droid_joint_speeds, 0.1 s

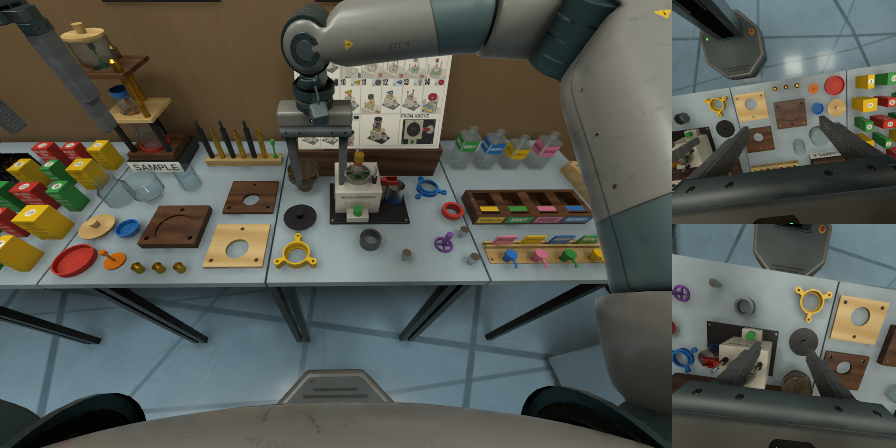R joints 109 12 -100 98 -73 82 -97, 553 31 172, 1 -1 -100, 0 100 -1, 84. L joints 130 64 -99 107 -64 111 -134, 478 408 351, 0 0 -100, 0 100 0, 128. Torso joints 677. Base. Camera 131 1 545, 61 -1 -79, -1 -100 0

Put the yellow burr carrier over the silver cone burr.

[0.01, -0.26, -0.06, 0.36, -0.07, -0.24, 0.59, 0.35, 0.00, -0.01, 0.00, -0.01, 0.00, 0.01, 0.00, 0.00, -0.003, 0.000, 0.000, 0.00]
